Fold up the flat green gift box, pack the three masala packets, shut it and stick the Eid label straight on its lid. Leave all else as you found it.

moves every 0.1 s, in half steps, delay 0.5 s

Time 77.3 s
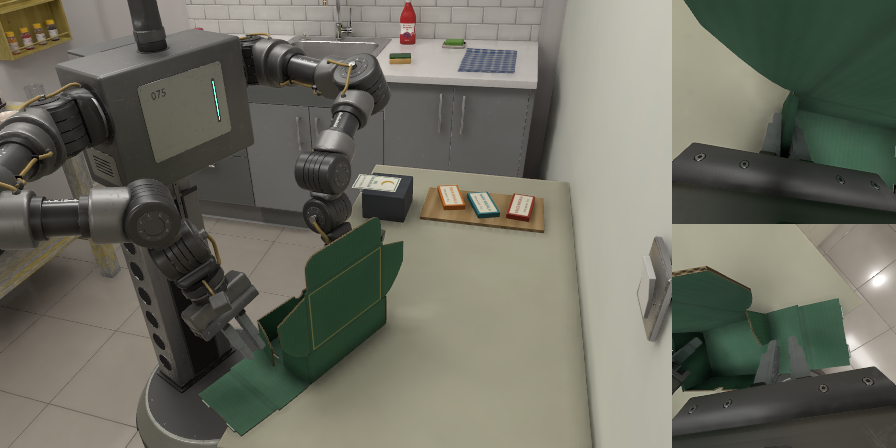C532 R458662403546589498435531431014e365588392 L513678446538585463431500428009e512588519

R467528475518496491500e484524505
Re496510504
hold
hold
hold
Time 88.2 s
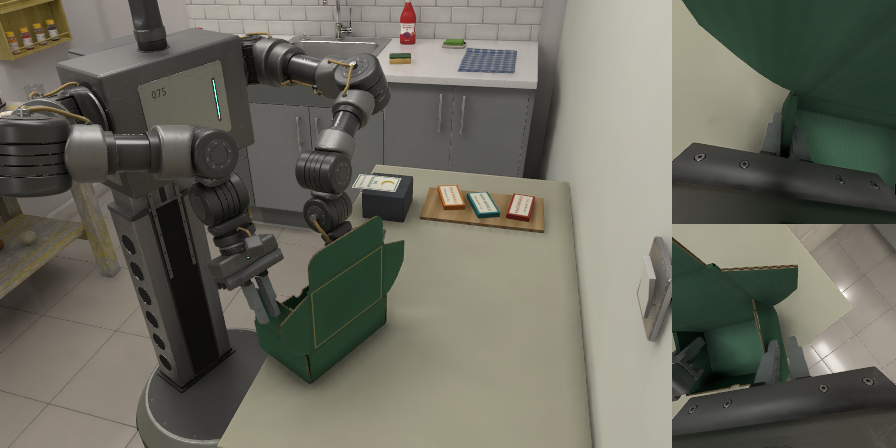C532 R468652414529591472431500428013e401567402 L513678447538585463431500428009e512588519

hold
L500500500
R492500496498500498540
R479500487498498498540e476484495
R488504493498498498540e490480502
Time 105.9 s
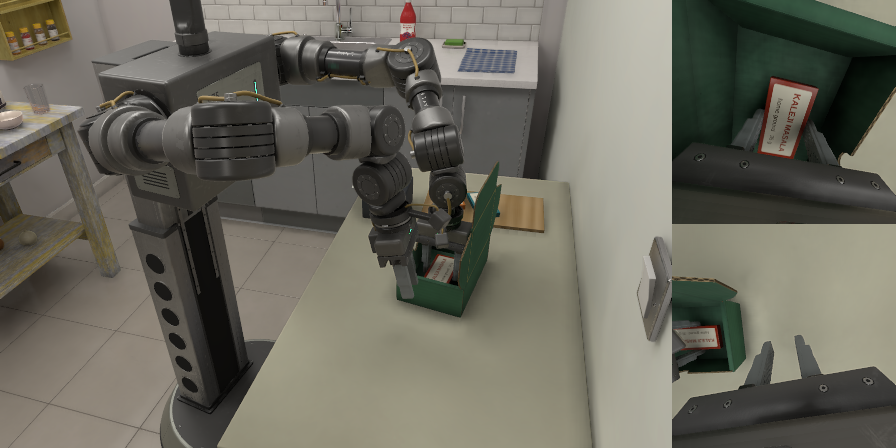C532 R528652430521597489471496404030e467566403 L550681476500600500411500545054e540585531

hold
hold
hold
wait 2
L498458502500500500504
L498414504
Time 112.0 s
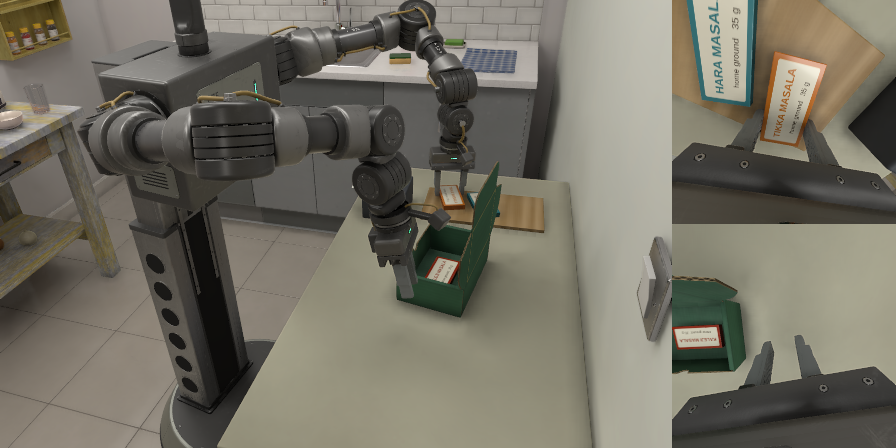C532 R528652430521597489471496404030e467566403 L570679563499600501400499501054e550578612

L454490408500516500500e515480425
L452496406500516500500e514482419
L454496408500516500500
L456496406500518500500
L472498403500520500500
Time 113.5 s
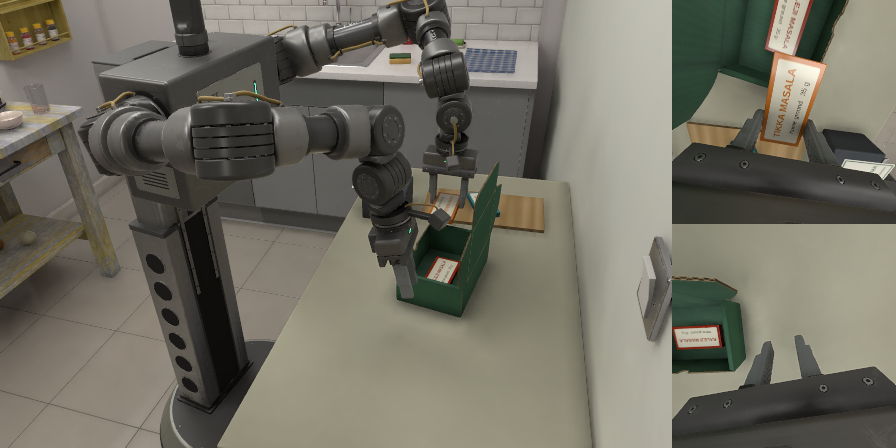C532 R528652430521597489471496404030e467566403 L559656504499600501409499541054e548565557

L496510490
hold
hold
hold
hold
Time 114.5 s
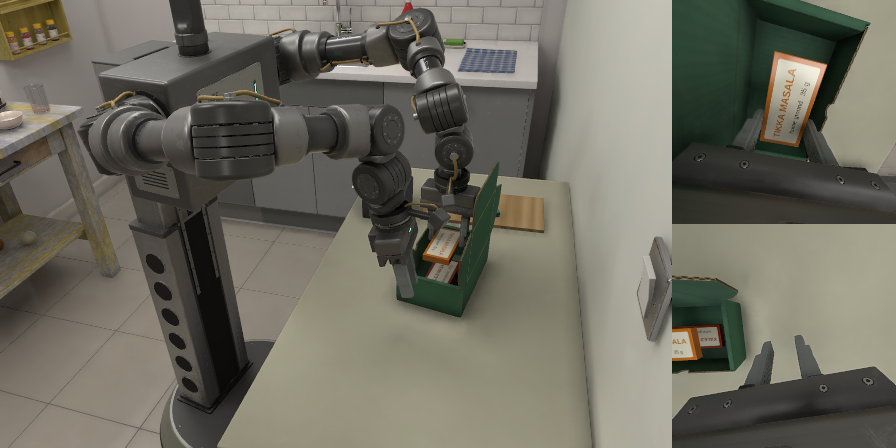C532 R528652430521597489471496404030e467566403 L553662481500600500411500545054e542571538

hold
hold
hold
L500500500500500500510
hold
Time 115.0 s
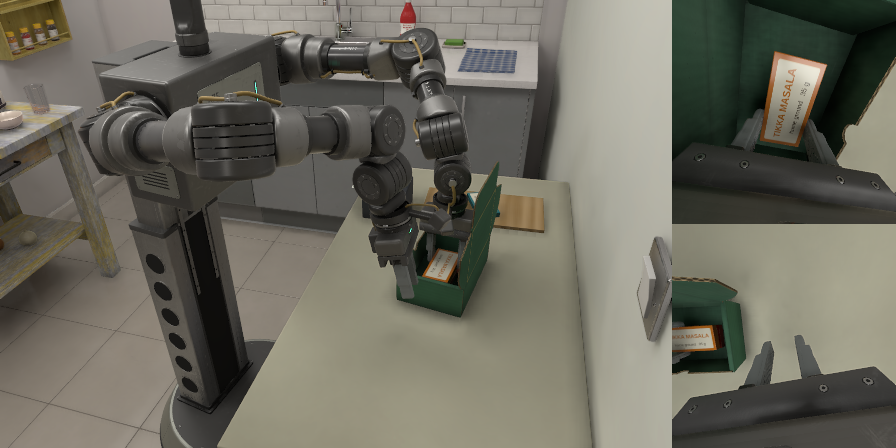C532 R528652430521597489471496404030e467566403 L553678481500600500411500545054e543582536

hold
hold
hold
hold
L498456502500500500504e500462508
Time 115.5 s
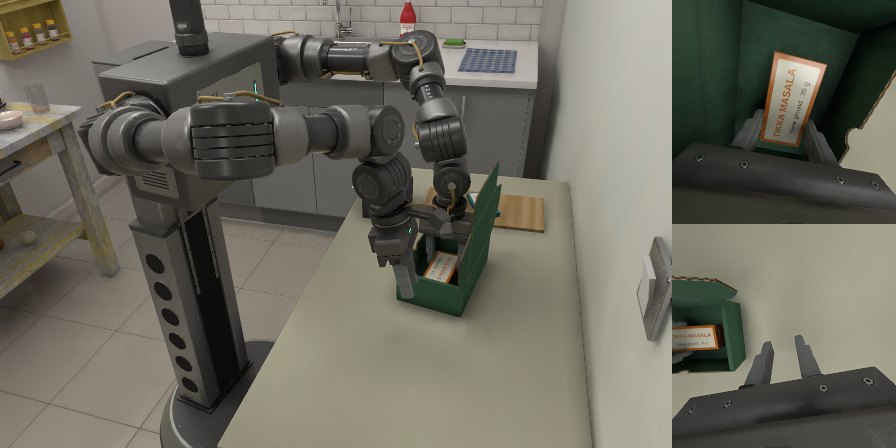C532 R528652430521597489471496404030e467566403 L553678481500600500411500545061e543582536

L498414504
L503400516
L508416536
L523444561500498500500
L534476584500496502500
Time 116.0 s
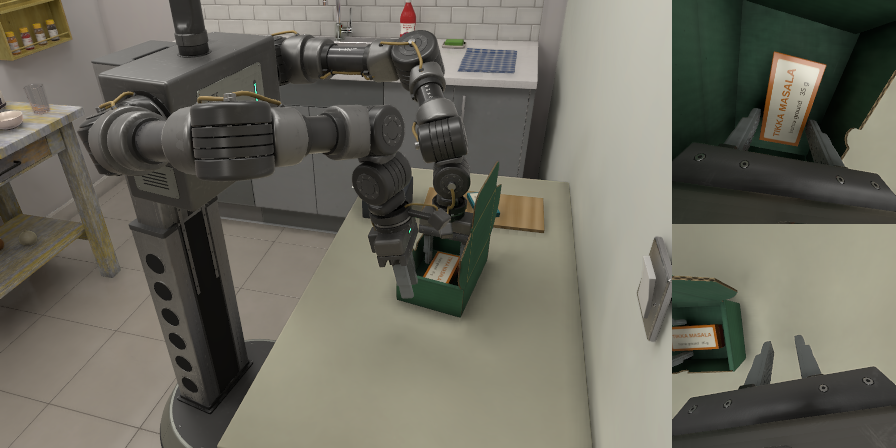C532 R528652430521597489471496404030e467566403 L553675481500600500411500545068e543579536

L542492594500490502500
L544496594500484500500
L546496592500474500500
L548498588500466500500
L552500586500464500500
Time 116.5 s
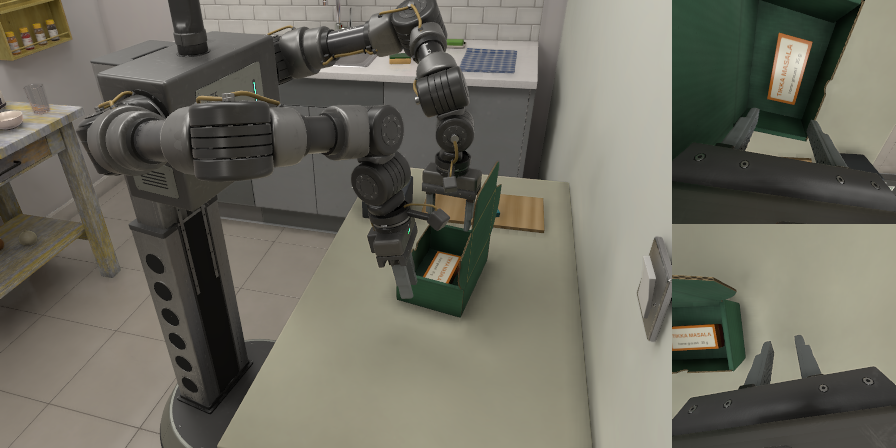C532 R528652430521597489471496404030e467566403 L557656494500600500410500544068e546565551

L554504587500470500500
L556504589500474500500
L554506587502476500500e501504558
L552510586502478498500e500504552
L550518580500480498500e500510550
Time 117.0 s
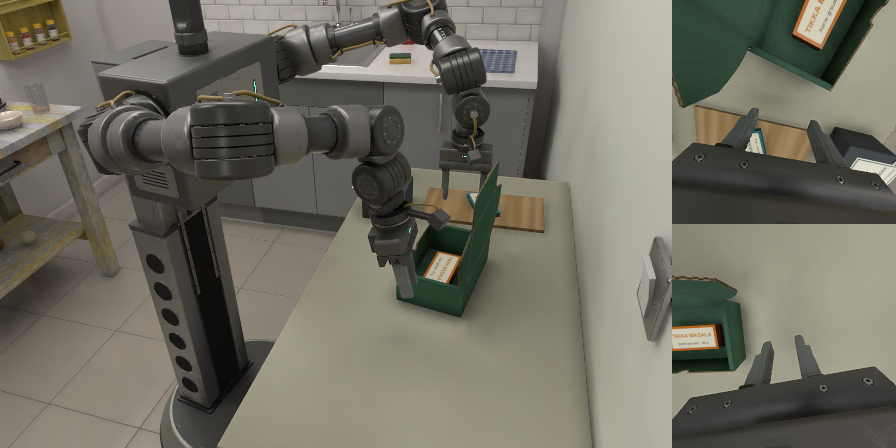C532 R528652430521597489471496404030e467566403 L570656518500600499402500521068e552566573

L537546560500486498500
L522570535500492500500
L509552514
L504518502
hold
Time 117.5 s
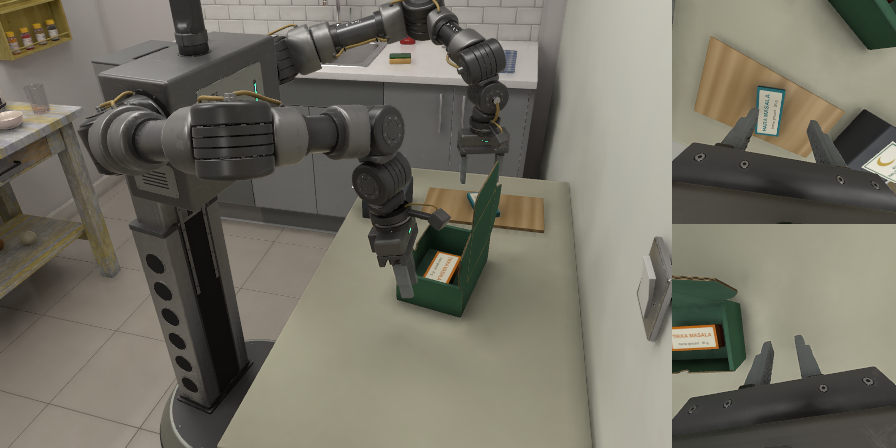C532 R528652430521597489471496404030e467566403 L585658541500600500400500499068e552568590

hold
hold
hold
L502530498
L502556496
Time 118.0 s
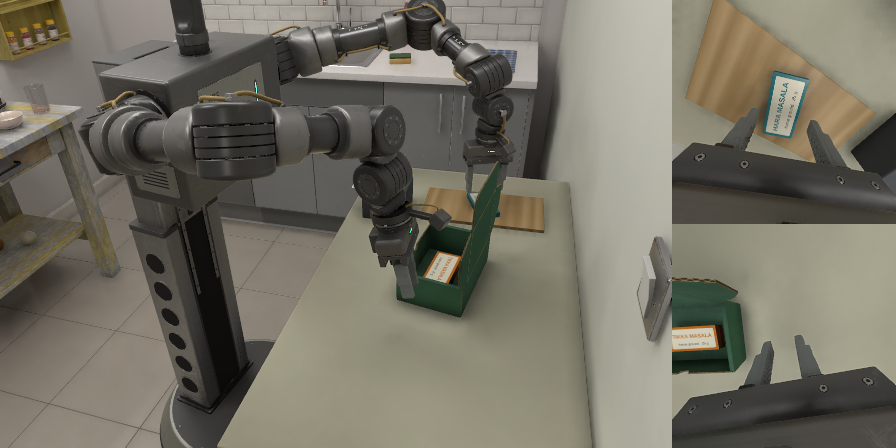C532 R528652430521597489471496404030e467566403 L588668546500600500400500495068e554574591

L502554498
L502538500
L500520502
hold
hold
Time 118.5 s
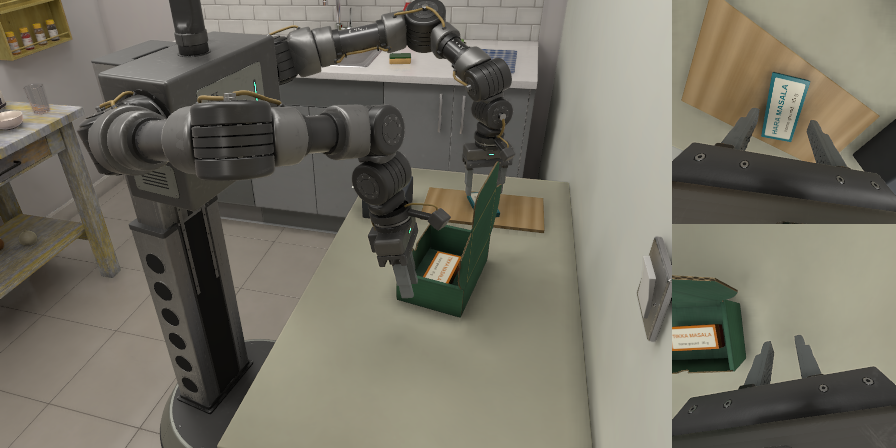C532 R528652430521597489471496404030e467566403 L588674545500600500400500495068e554578590

hold
L500500500500500500484
hold
hold
hold
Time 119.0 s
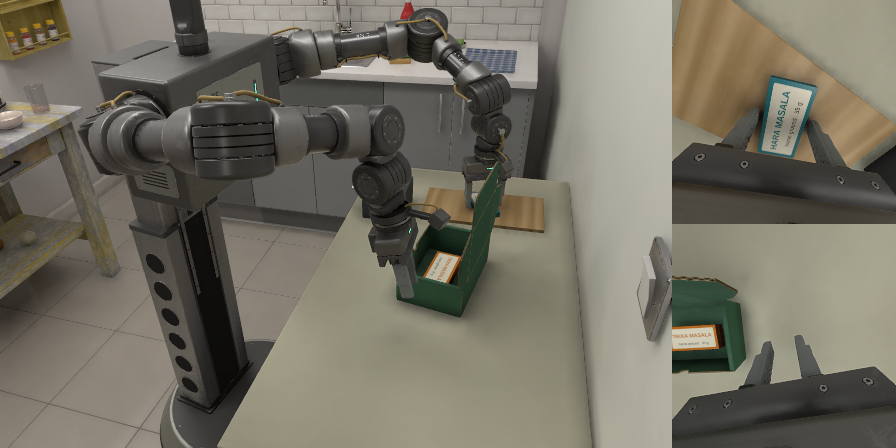C532 R528652430521597489471496404030e467566403 L588679545501600500400501495068e555581589

hold
hold
L498454500500500500497
L498410498
L494392492
L483402481500504500500
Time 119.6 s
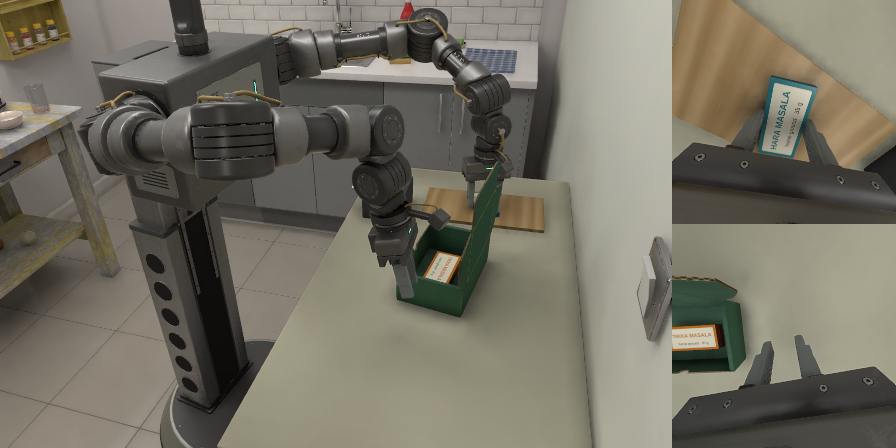C532 R528652430521597489471496404030e467566403 L588679546501600500400500495054e555581589

L468436453502512500500
L453474426502520502500
L446492411500522502500
L444496407500524500500e497488434
L442498409500526500500e493486428
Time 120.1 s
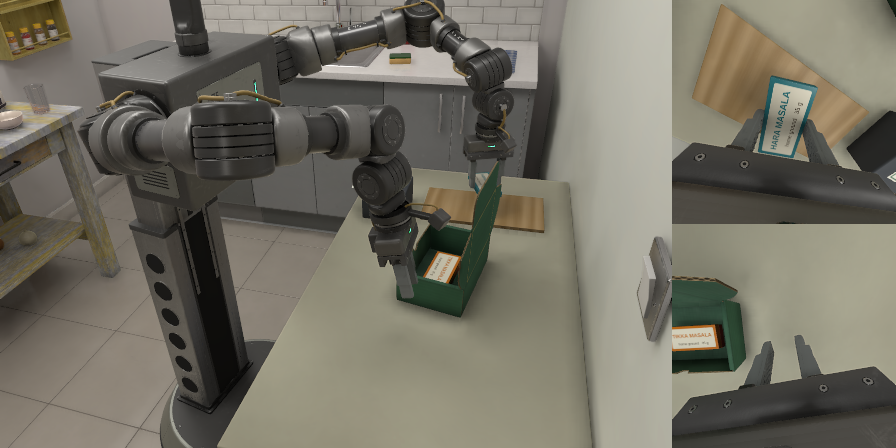C532 R528652430521597489471496404030e467566403 L587659544501600499400501496054e553569591

L442498411500530502500e491492426
L444500411500534502500
L446502407500536500500
L450504406500528500500
L454504404500518500500
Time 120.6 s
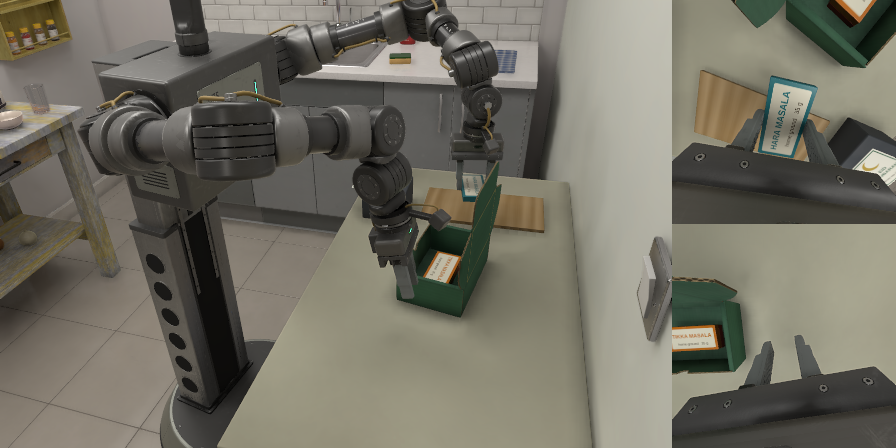C532 R528652430521597489471496404030e467566403 L573656521500600500402500517054e552565575

L458506402500510500500
L462508404498506500500
L466522414
L471536433
L484528461500500500500
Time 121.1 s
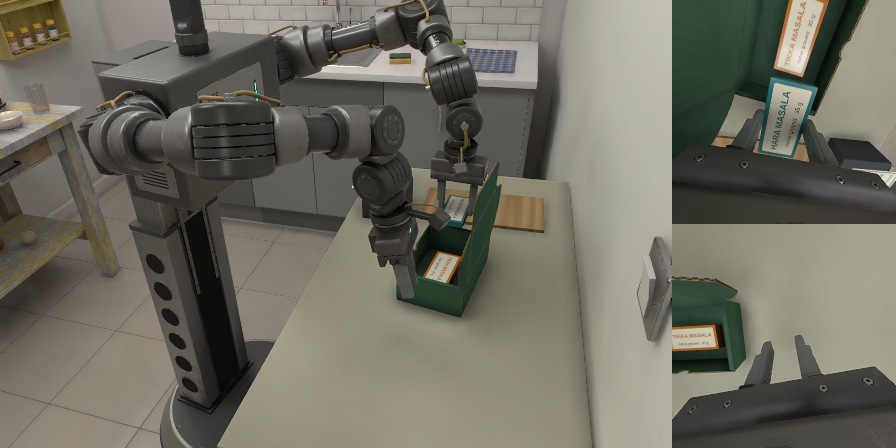C532 R528652430521597489471496404030e467566403 L559656496500600500410500543054e547565552

hold
L500498502
hold
hold
hold
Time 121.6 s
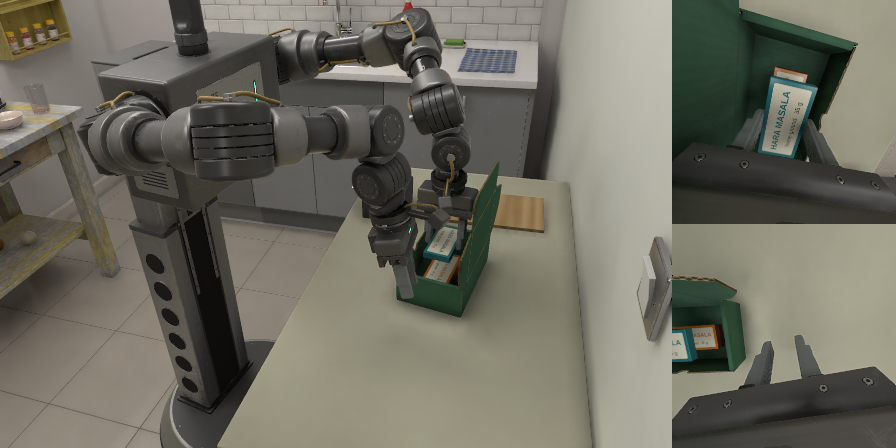C532 R528652430521597489471496404030e467566403 L551662476500600500411499545054e539571533

L500536500
L500570500
L500564502
L500534500
L498512500
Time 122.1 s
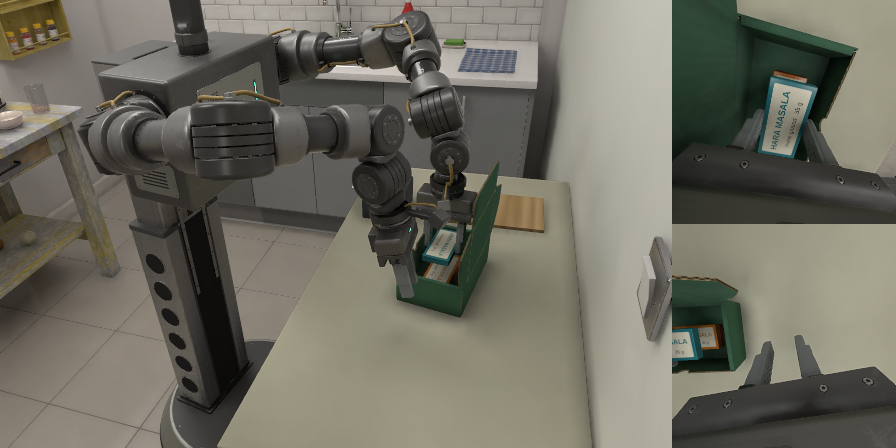C532 R528652430521597489471496404030e467566403 L551662476500600500411500545054e539571533

hold
hold
hold
L500500502500500500510
hold
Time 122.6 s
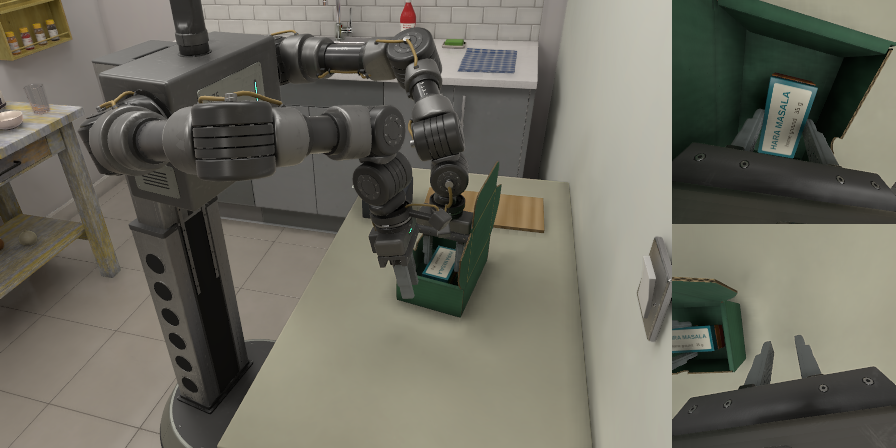C532 R528652430521597489471496404030e467566403 L551674476500600500411500545054e540579532

hold
L500500500
hold
hold
R510482502500474506504 L502454502
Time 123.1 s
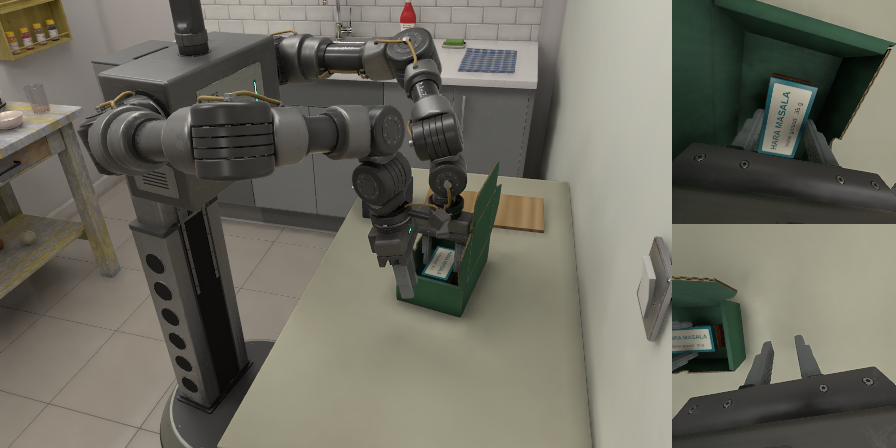C532 R528652430521597489471496404030e467566403 L550674476500600500411500545064e540579532

R518466505499450512500 L506410508
R520458509499440514500 L515402531
R520458511499438516500 L526412555
R524458509499438516500 L535420568
R526460507499438516500 L539424572
R524462507499438514500 L537428570e505442566
R526462507499438512500 L539426566e493432558
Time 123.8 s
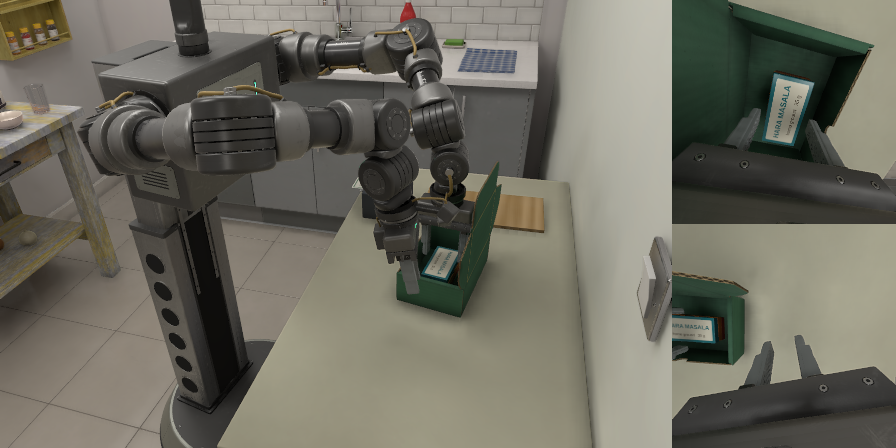C532 R531647431518598493494494400034e468562406 L551662477500600500411500545064e541570536

R534468512498438510500 L550434552e488446538
R543476516498438508500 L568448535e490470510
R559494523498438506500 L586476504
R567504523500442502500 L591496476
R545506514500462500500 L561504475
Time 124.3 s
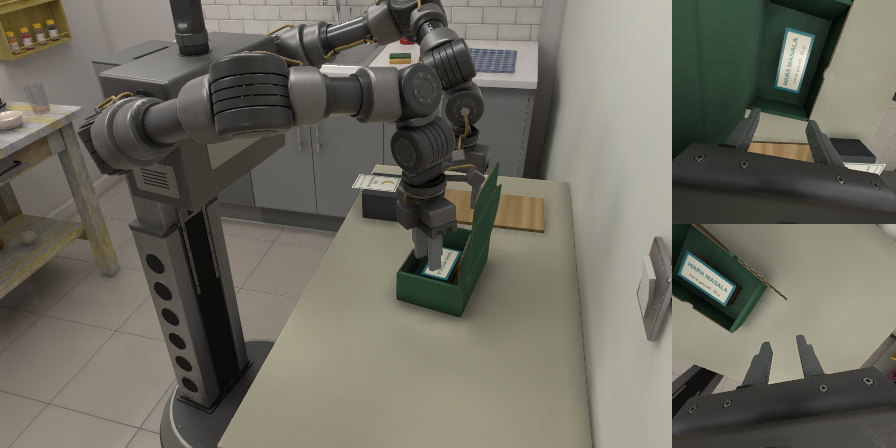C532 R537636433505600500551497414034e475554419 L561641495500600500411500545064e543553554

R516500503 L521502487
hold
hold
hold
hold
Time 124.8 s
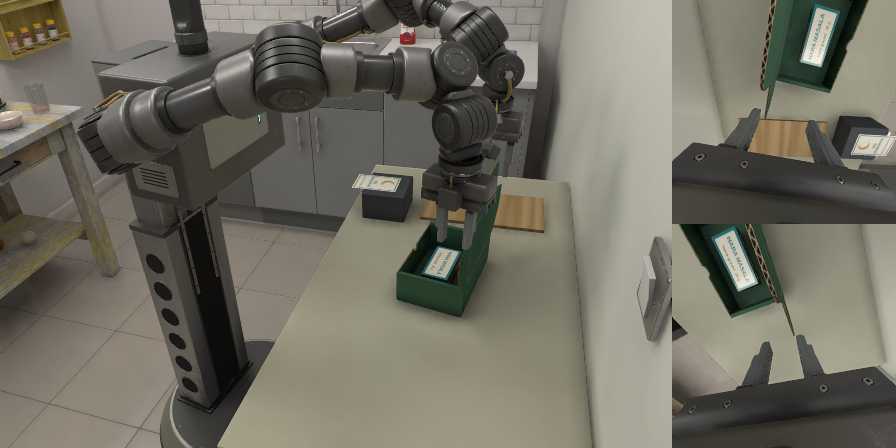C532 R551633438500600500588500453034e486556442 L581633499499600500411499545064e540553545

R504504498 L504504498
R502502498 L502504498
R500500500
hold
hold
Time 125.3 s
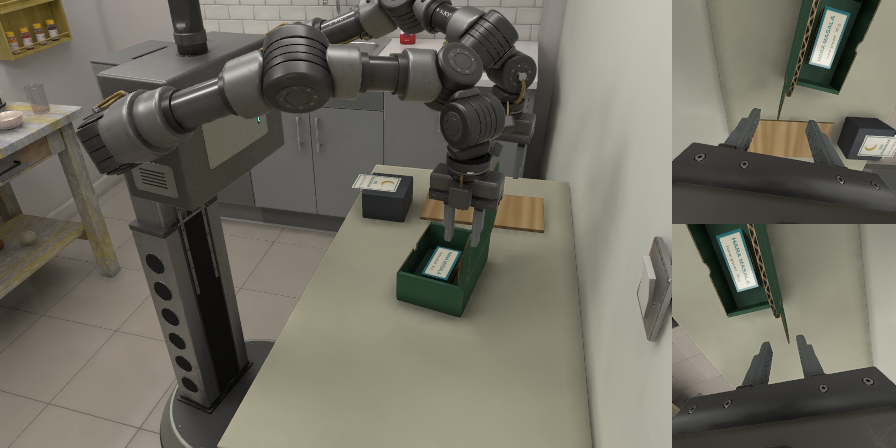C532 R551633438500600500589500455034e486556443 L581632498500600500411500545064e540553545

hold
R502524500500500502488 L500524498500500500460
R502548502 L500548496500500502460
R504560504 L500560494502500502460
R506556502502500500500 L502554494
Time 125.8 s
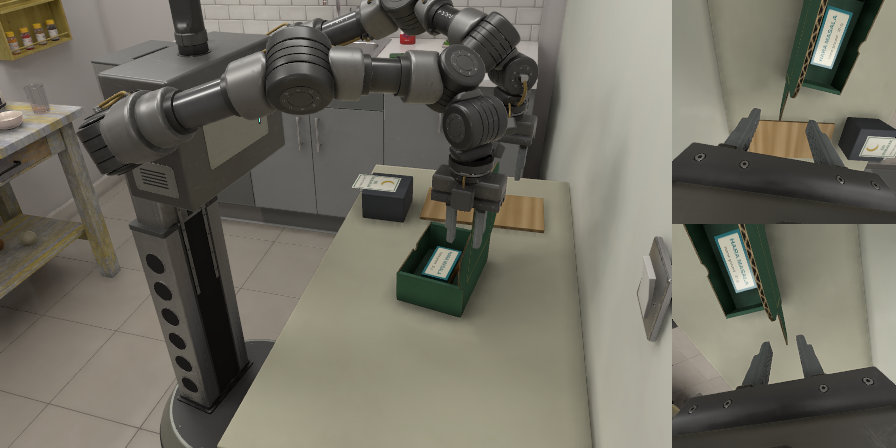C532 R552633438500600500589500455034e487557443 L582633498500600500411500545064e540554545

R502534502 L500532496
R498510500500500500500 L498510500
hold
hold
hold
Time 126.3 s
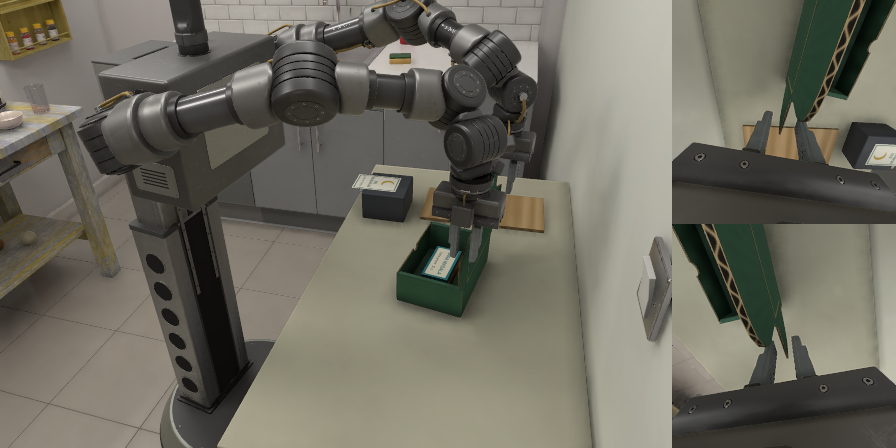C532 R553644439499600500589501455022e489564442 L582644497499600501411498545022e542561543

hold
hold
hold
hold
hold
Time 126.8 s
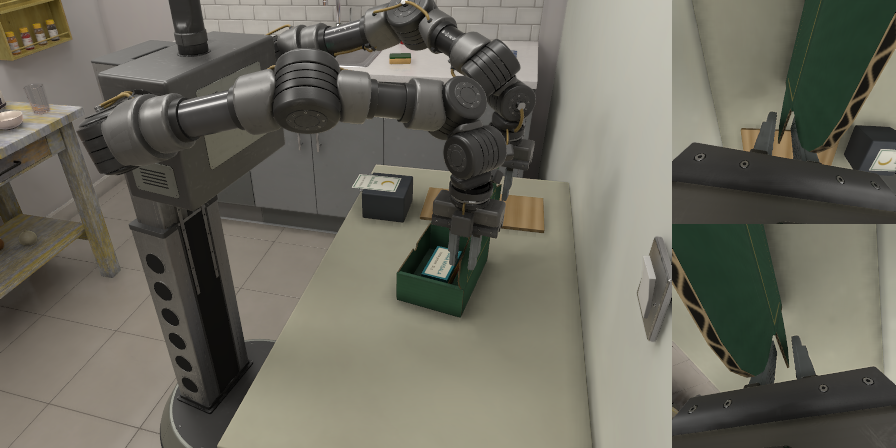C532 R552646439499600500589501455022e489565442 L582646497499600501411499545022e542561543

hold
R498498500 L498498500
L496496500
hold
hold
hold
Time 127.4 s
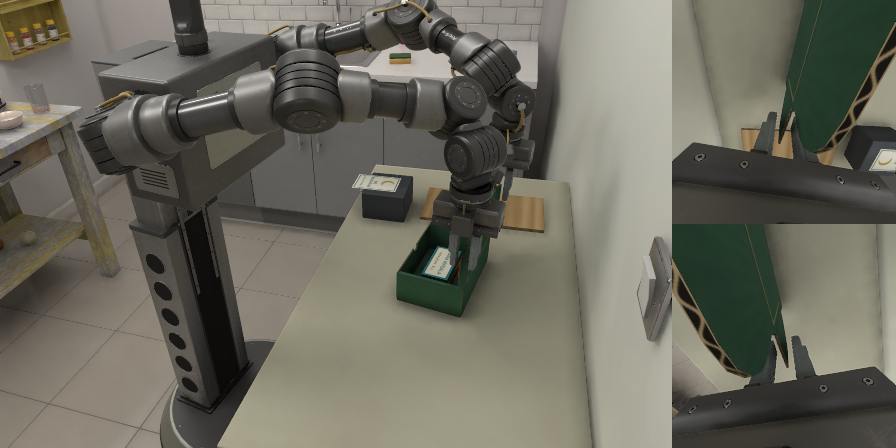C532 R552646439499600500589501455022e489565442 L582646497499600501411499545022e542561543

R500500500500500500478 L502500500500500502478
hold
hold
L498500500
hold
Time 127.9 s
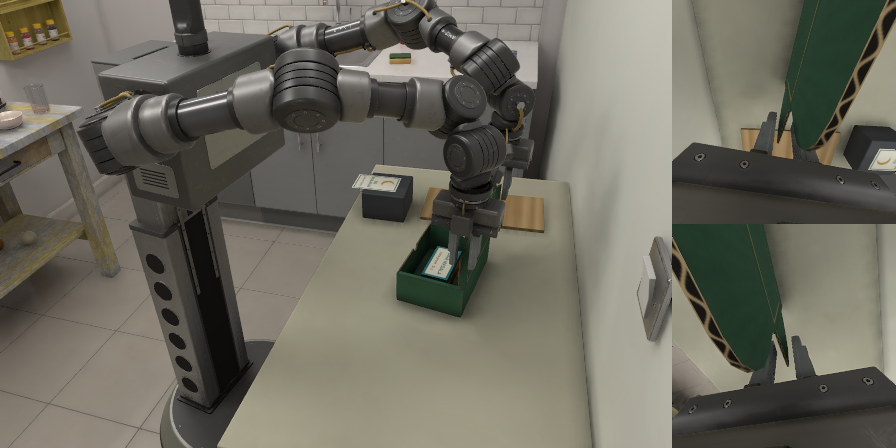C532 R552645439499600500589501455022e489564442 L581645497499600501411499545022e542561544

hold
R498498502500502500500 L498500500500498500500
R492498506500524500500 L492500502500476500500
R485500511500552500500 L484500505500450498500
R483500517500570500500 L476500505500432498500
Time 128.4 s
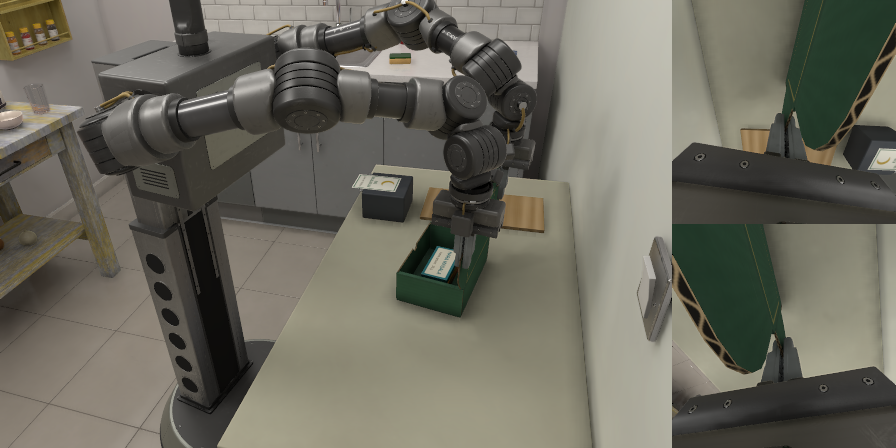C532 R552645439499600500589501455002e489564442 L582645497498600501411498545002e542561543

R481498521500578500500 L472500503500420500500
R485498525500586500500e493496484 L470500497500412500500e505498514
R487500527500592500500e494490492 L468500493500408500500e500490510
R491500532500594498500e494488496 L468500489498406498500e502494506
R492500534498594496500e496490498 L469502485498406498500e500494506
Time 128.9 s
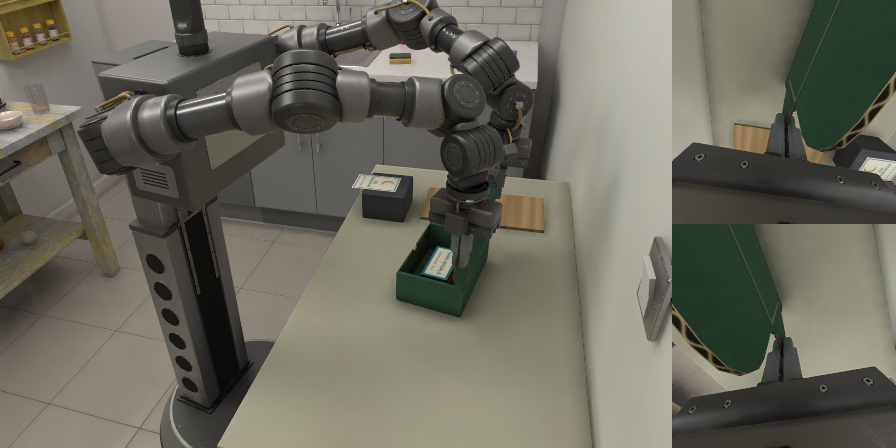C532 R550645440499600500575501434002e488564438 L579645498499600501402499522002e544562547

R497502532498588494500e496492498 L473502483496414496500e502496506
R501504528498578490500 L477504485494422494500e502496510
R497506522497560486500 L478506489488440489500e505494518
R493508518495542480500 L480508495487458483500e511500531
R485512513489522475500 L480512503485478477500
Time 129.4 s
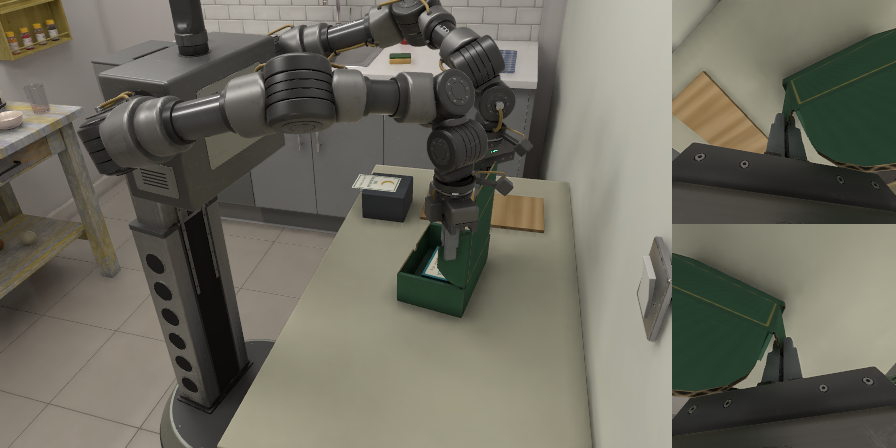C532 R547645447500600500502500400002e486562435 L572645496501600500418500443002e545561550

R481516511485508469500 L480516509483492471500
R479518511483502467500 L479520511483498469500
R482520509483502467500 L481520511483498469500
R482520509483498467500 L484522509483500467500
R484522505481496469500 L486524509485504467500
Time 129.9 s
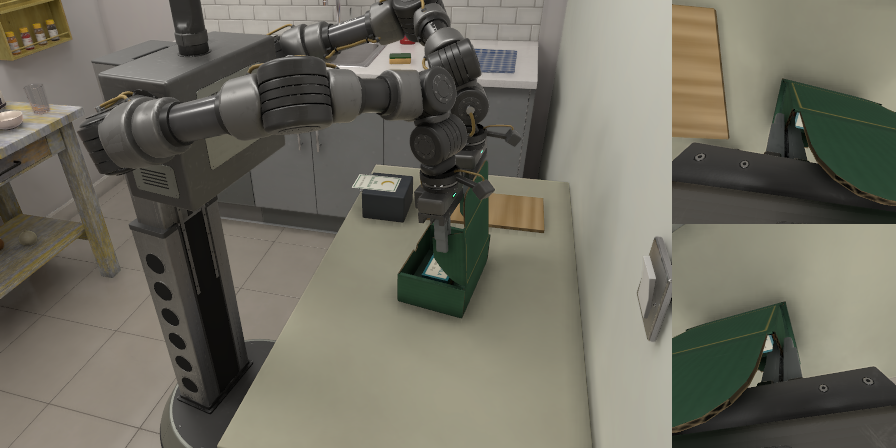C532 R546647453513599493449501414002e484563429 L566647493513599494461499408002e547560557

R486520503479490475500 L489522512491512470500
R488518499477484481500 L493520512497516470500
R492510500484488489500 L496514508499512480500
R496504500494496496500
hold
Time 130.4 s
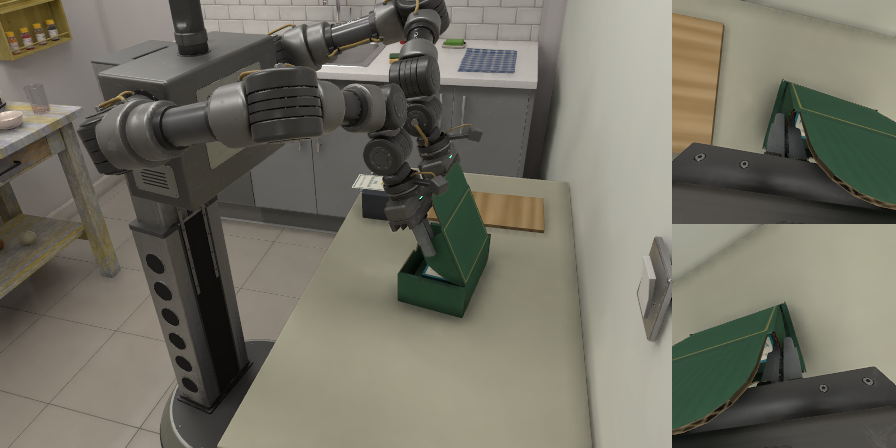C532 R540652456542588479449504414002e483565426 L561652496542588479461497408002e549563561

hold
R500498500500500500512
hold
hold
hold
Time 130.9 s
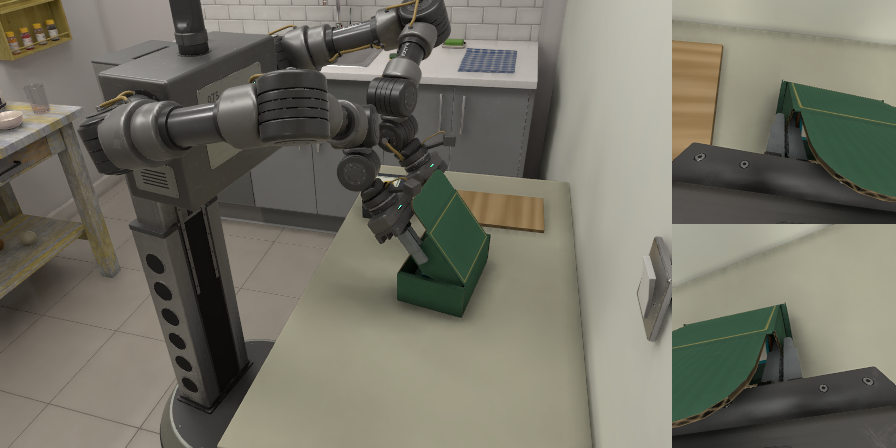C532 R538655456555579472456498410002e485566428 L559655498555579472453502412002e549566559

hold
hold
R475464513500500500540e491442524
R449432518e479406529
R439436485500502502500e464424490
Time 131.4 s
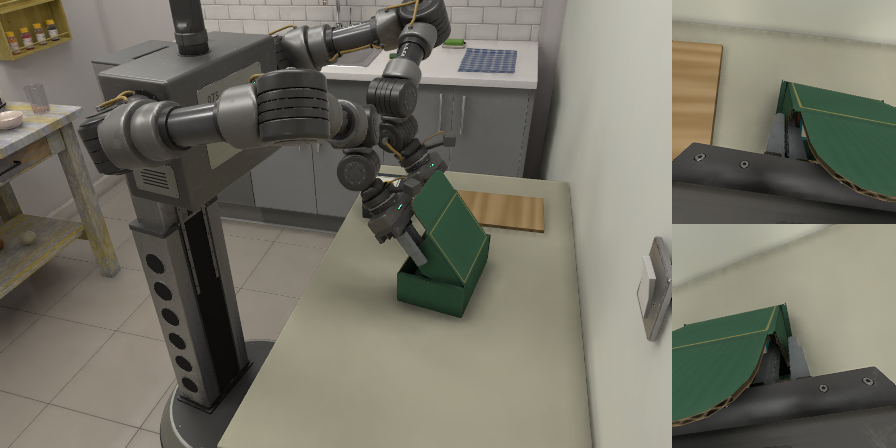C532 R538655456555579472457498410014e485566428 L559655498555579472453502412002e549565559

R444462449504508502500e456458450
R464472444518528505500e456460456
R486470465530548505500e463454480
R501462488540564508500e470462491
R506456502544572508500
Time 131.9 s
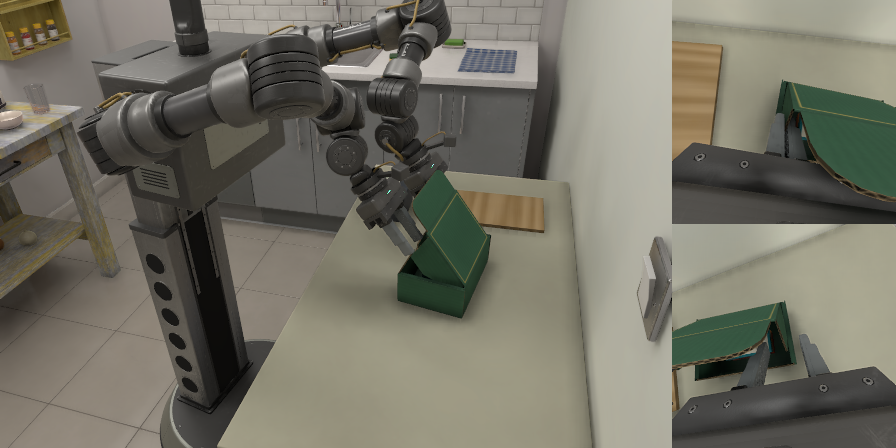C532 R530645457555579472456498410054e481553430 L559655498555579472453502412002e549566559

R508452504546574508500
R510454504544574508500
R523458513542576508500
R539462528538576508500e513488531
R560468545530572507500e531490565
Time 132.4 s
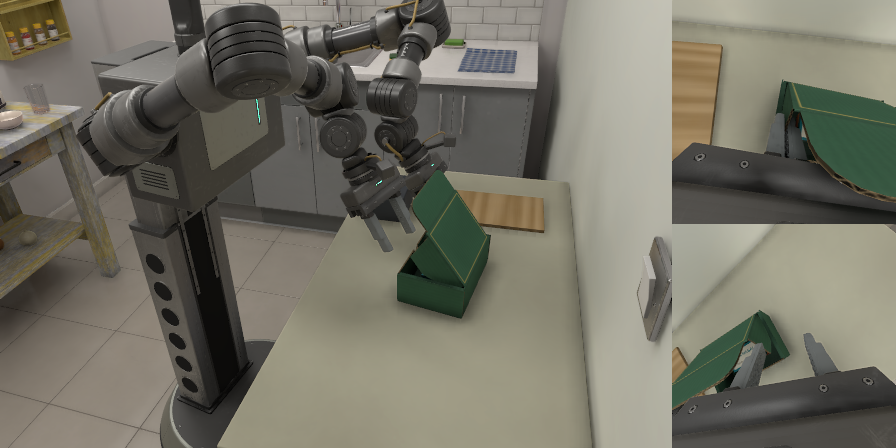C532 R526636449538589475421517441054e471543423 L560655498555579472453502412002e549566559

R578474558522566507500e548506588
R571492561516552507500e550514594
R557506559512540505500e542516586
R536524552506522500500
R516534545
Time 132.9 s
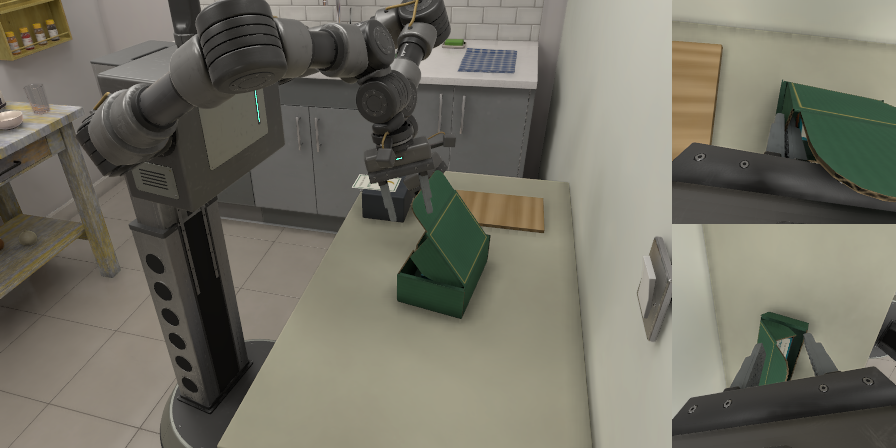C532 R535624455518598490403520514054e473541428 L559655497555579472453502412002e549565559

R505524526
R502508508500500500500
hold
hold
L500500500500500500510
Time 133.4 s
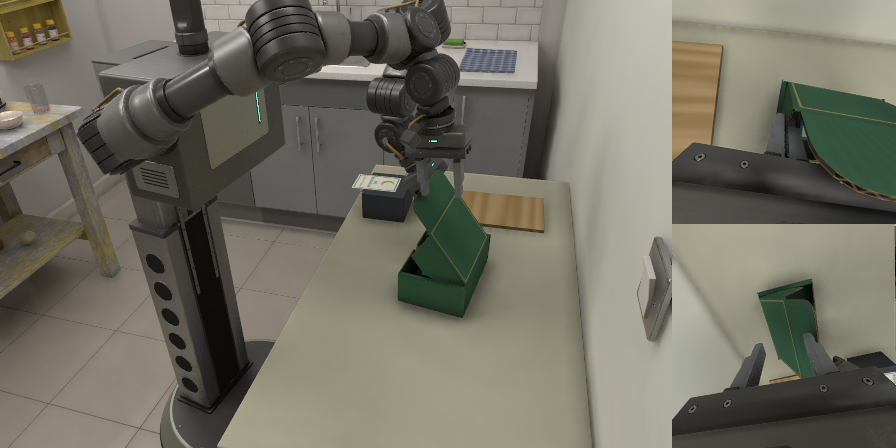C532 R547628470512599494411514545054e483547447 L559655498555579472453502412002e549565559

L500500500500500500506
hold
hold
hold
hold
hold
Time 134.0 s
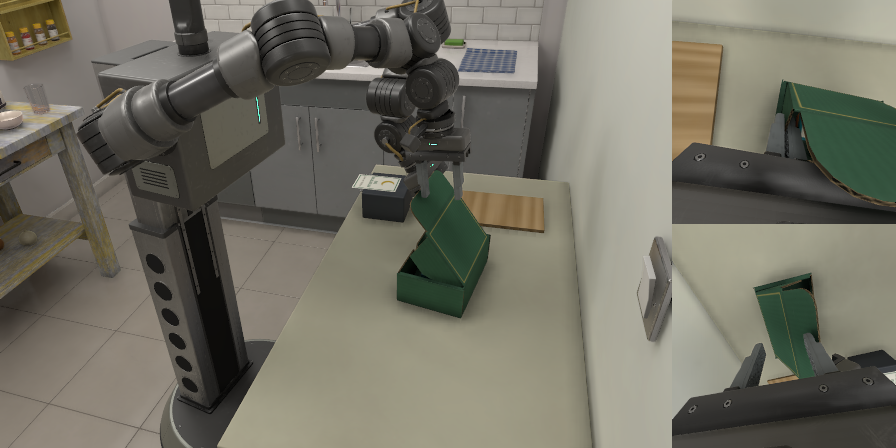C532 R547629471512599494412513545054e484548448 L559655498555579472453502412005e549565559

R500502500 L475462513e486458499
L455430530500502500500e478426509
L472438555
L503470570498502506500
R502500502 L515502557489506520500
L515522529476510535500
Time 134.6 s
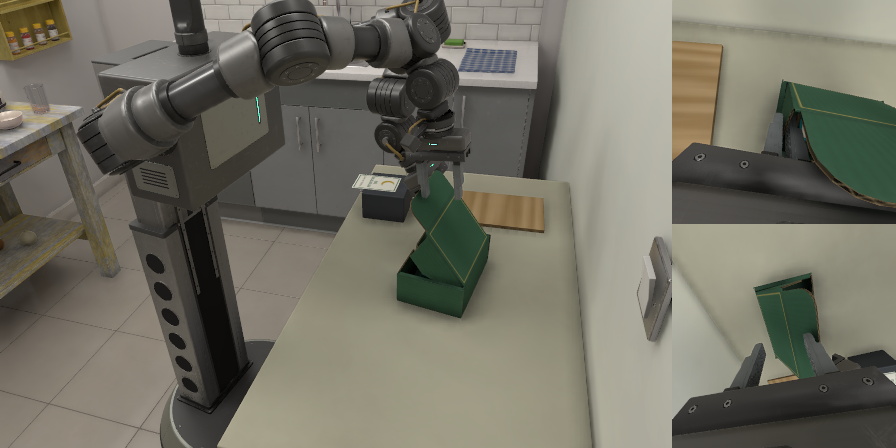C532 R548629471512599494412513545054e484548448 L558653499555579472453501412006e548562559

L504532504468512547500
L494530494462516554500
L489526487457518558500e488596634
L491524488455518560500e483588603
L493524488455518558500
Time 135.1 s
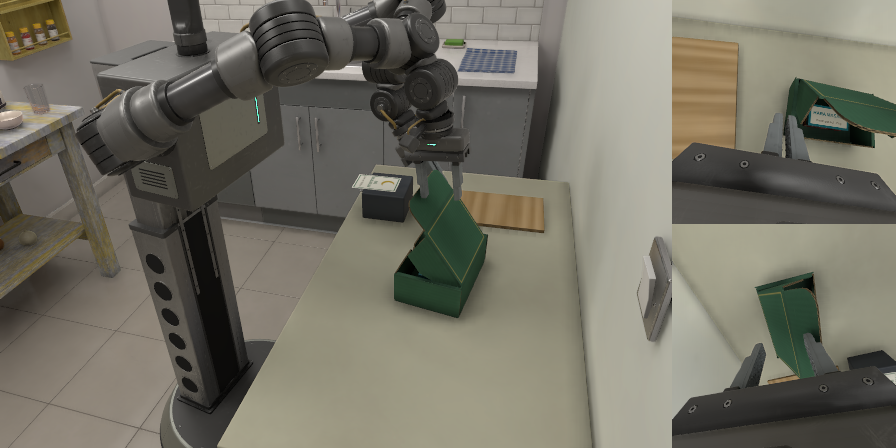C532 R548629471512599494411513545054e484548448 L556647511542583463449487415006e551562586

L493524488455518558500
L487530479460516552500
L483532467468514545500
L478534453481508527500
L478534449
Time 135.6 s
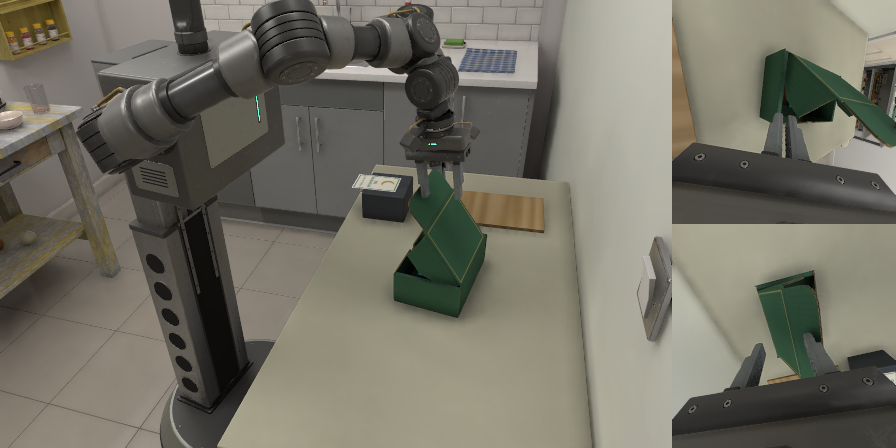C532 R548628471512599494412514545054e484547448 L554654509492571431459434437006e549586616

L484528465
L493522488
L498512500
hold
L500508502
